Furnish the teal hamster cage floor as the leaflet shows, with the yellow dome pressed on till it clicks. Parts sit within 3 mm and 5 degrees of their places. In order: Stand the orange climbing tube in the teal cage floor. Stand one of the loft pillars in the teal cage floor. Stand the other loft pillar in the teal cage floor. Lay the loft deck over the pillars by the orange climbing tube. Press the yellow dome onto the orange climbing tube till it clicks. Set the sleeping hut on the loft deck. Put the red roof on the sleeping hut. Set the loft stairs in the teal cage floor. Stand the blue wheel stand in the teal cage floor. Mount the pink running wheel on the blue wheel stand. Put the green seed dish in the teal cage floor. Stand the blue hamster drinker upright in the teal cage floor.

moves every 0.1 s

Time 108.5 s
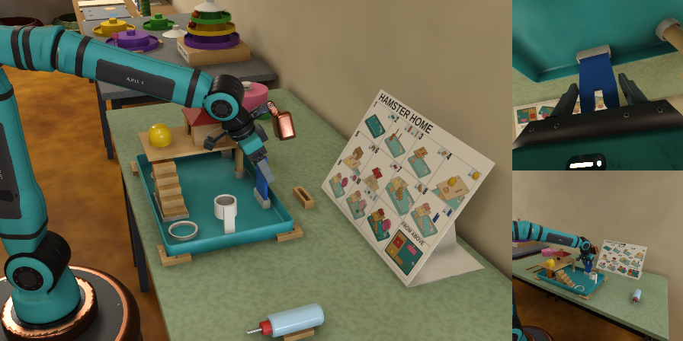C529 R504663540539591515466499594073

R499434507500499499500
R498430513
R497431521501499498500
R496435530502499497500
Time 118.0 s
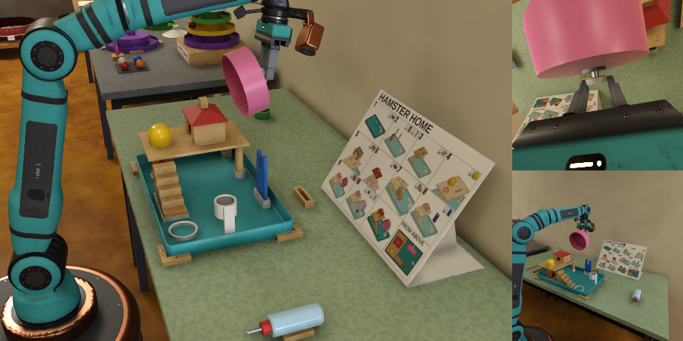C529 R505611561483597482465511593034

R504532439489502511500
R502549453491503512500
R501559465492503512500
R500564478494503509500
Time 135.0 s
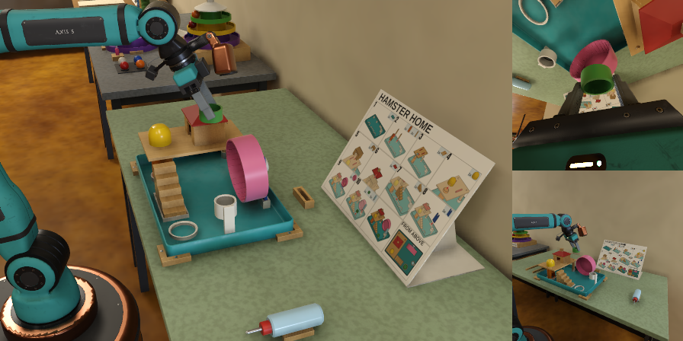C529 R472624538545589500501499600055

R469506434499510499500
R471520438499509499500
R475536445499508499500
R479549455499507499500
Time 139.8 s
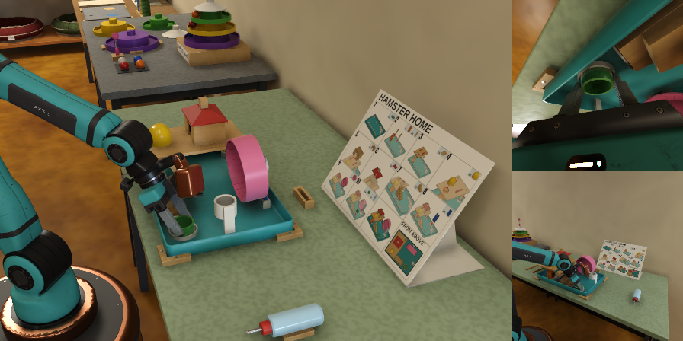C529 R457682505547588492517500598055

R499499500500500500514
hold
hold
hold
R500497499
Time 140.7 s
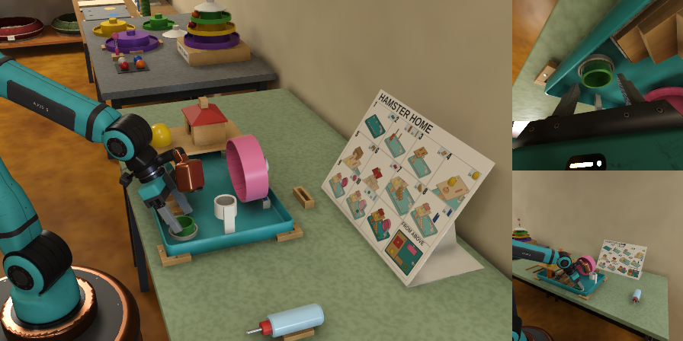C529 R458677504547588492517501599069

R521475454495495512500
R527484444494494514500
R530493438493493515500
R531498436493493516500
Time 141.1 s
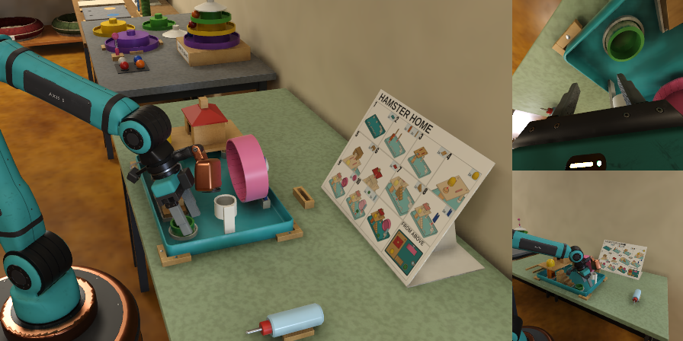C529 R466670489535593489510508599069

R533500437494492517500
R536501439494492517500
R541501443494492517500
R544501446494492517500
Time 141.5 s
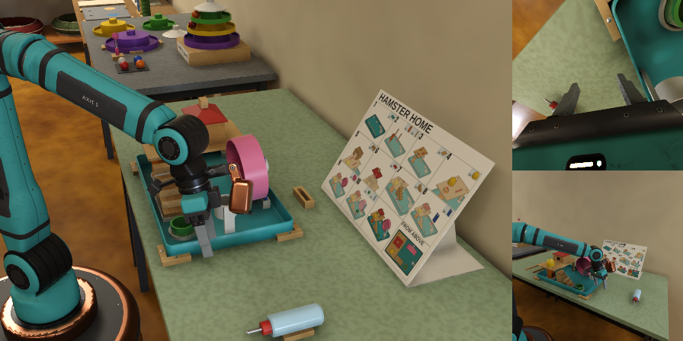C529 R478670469518597485499516599069

R547500450495492517500
R548500453495492517497
R550500455496492517497
R552500457496492517500
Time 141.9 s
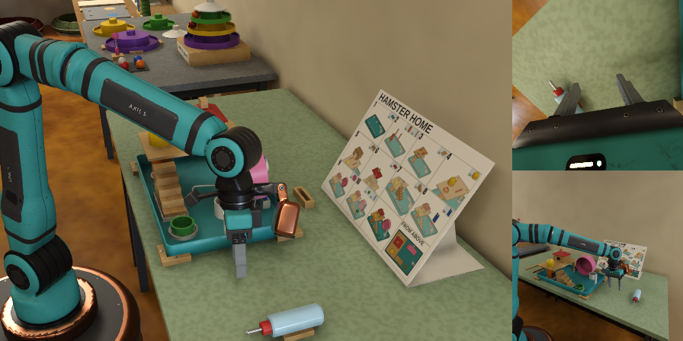C529 R494671453501598480486520597066

R554499458496492517500
R554499460496492516500
R552499463497492516500
R547499468498493514500
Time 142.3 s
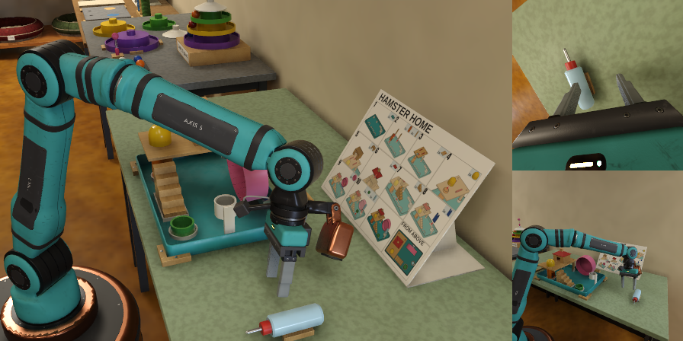C529 R511671440484596476474519595066

R539499475499495512500
R528499482499496509500
R517498489
R509498494
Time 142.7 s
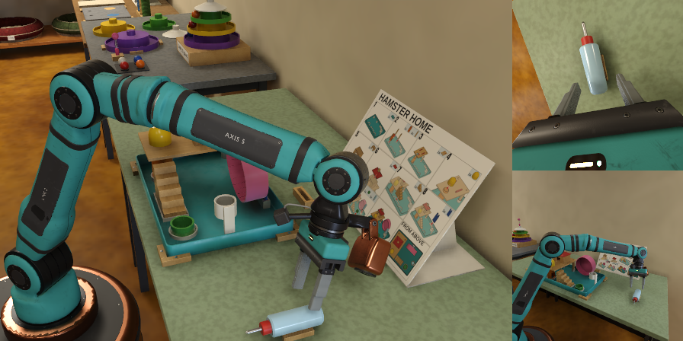C529 R523671434474593474467517593066

R504498497
hold
hold
hold
R499498500500500501500
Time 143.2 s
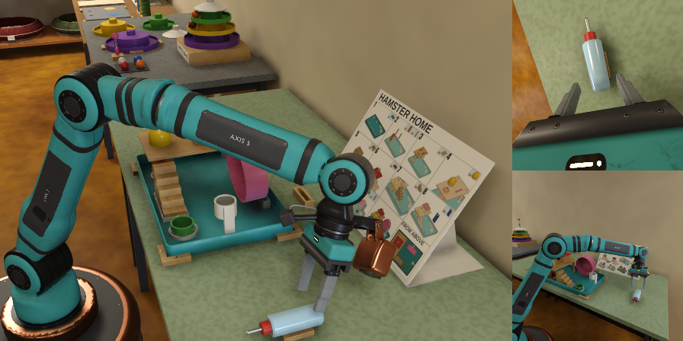C529 R524671433474593474467517593066

hold
hold
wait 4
R498498501
hold
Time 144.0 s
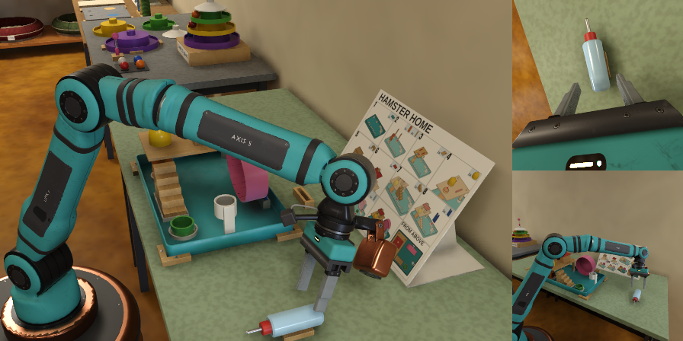C529 R524671433473593474466517593066

hold
hold
R498500500
R496509498
R493519496
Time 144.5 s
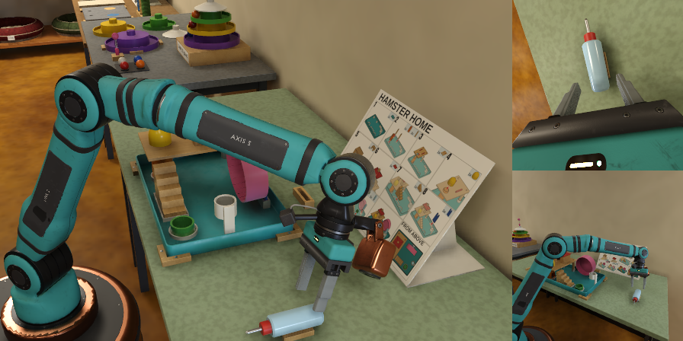C529 R524671433473593474466517593066

R492526494499500499500
R491526494
R493519495
R495512497
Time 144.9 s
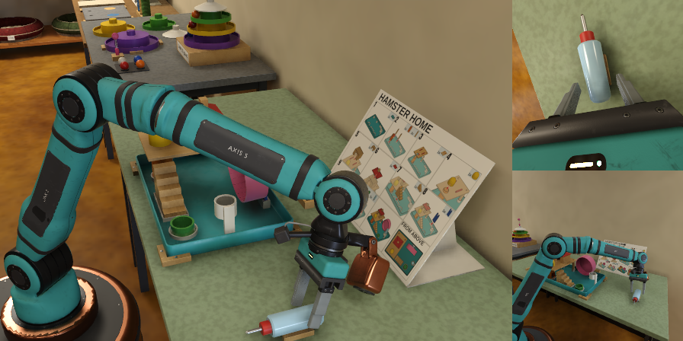C529 R522680431474593473466518593066

hold
hold
R498499500
R498499500500500500461
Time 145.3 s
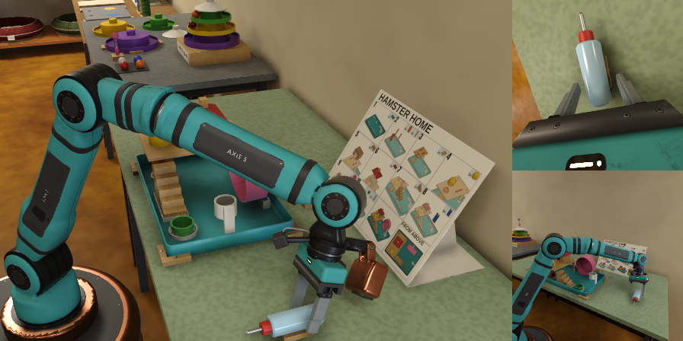C529 R521682431474593473466518593066

hold
hold
hold
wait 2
R498488501500500499500
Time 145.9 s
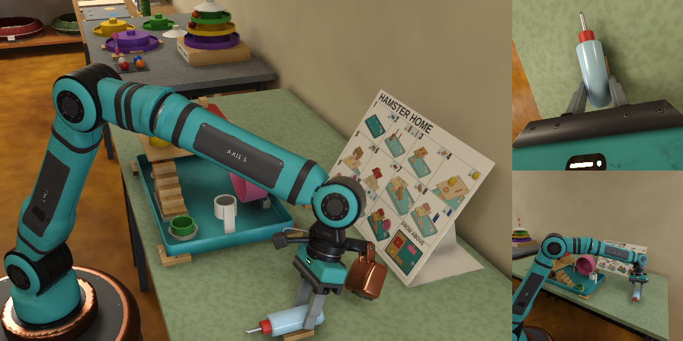C529 R521682431474593473466518593038

R497477504499500497500
R492466513498503492500
R487462523496505486500
R483463530494507481500
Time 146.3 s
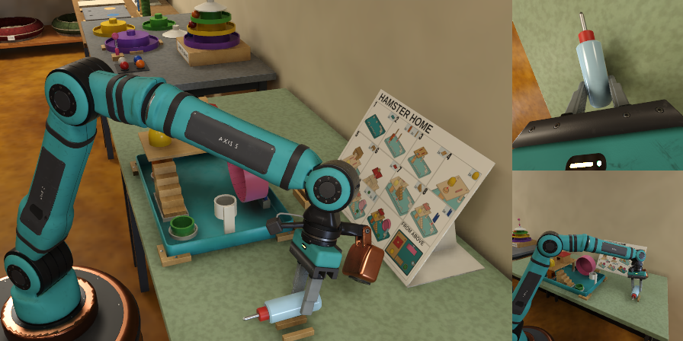C529 R519674434479594472470521593038

R482465534494508478500
R482468535494508477500
R482470535495508477500
R481471534495508477500
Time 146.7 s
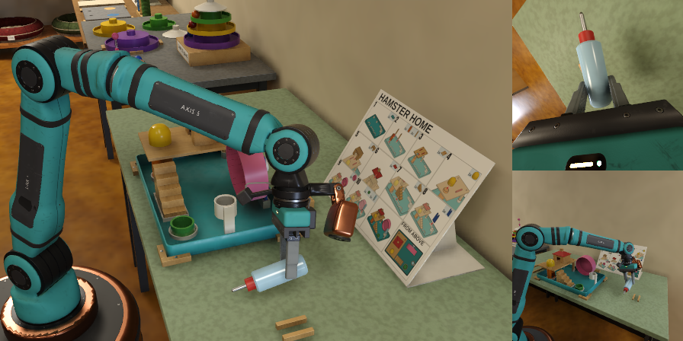C529 R514663444500594466485533593038

R481472535496508477500
R481472535497508476500
R481472535497507476500
R481472535498507476500
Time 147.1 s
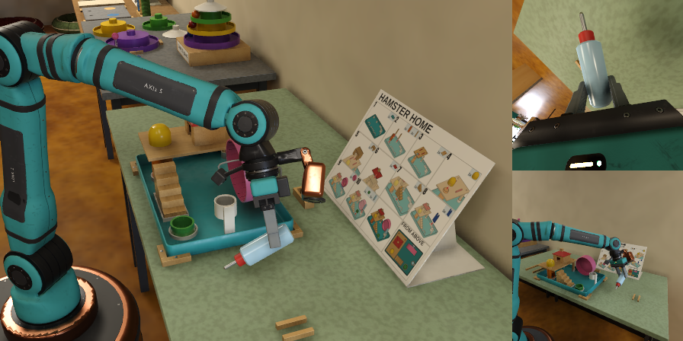C529 R508655455521590461503539592038

R481472535498507476500
R481472535499507476500
R480472535499507476500
R480471535500506476500
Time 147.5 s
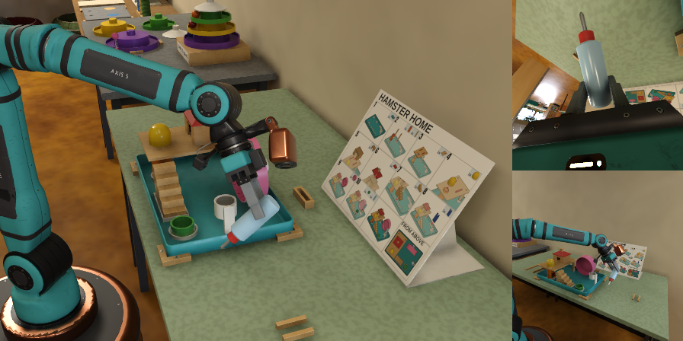C529 R502646467541581458521537591038

R480471536500506476500
R480471536501505476500
R480472536501505476500
R480473535502504476500
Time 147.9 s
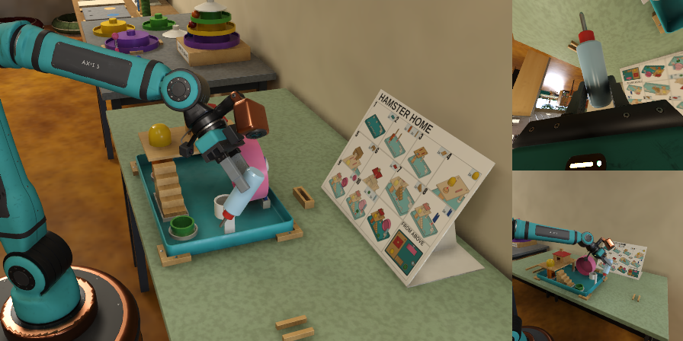C529 R496637478558568455536529589038

R480474536502504475500
R480477536503504475500
R479480536503503476500
R479487536503503476500
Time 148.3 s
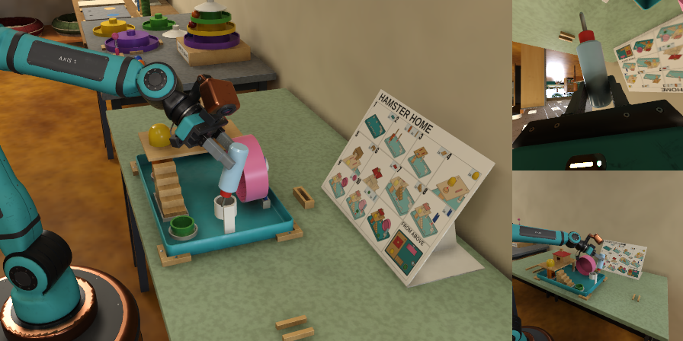C529 R490630489572551453546515587038

R480496535503502477500
R484515528503501481500
R489532519502500487500
R494539509
